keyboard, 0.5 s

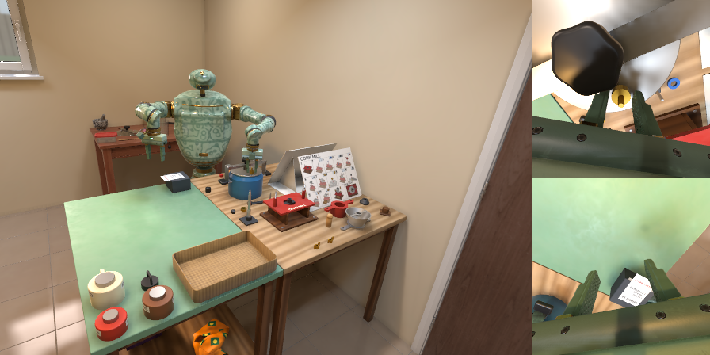R -517 530 1422, 0 100 0, -98 0 19, 62. L -40 617 1549, 1 100 0, 100 -1 -1, 31. Base. Camera 782, 3 39 92, 100 -6 0

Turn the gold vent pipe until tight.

L> k1 q61
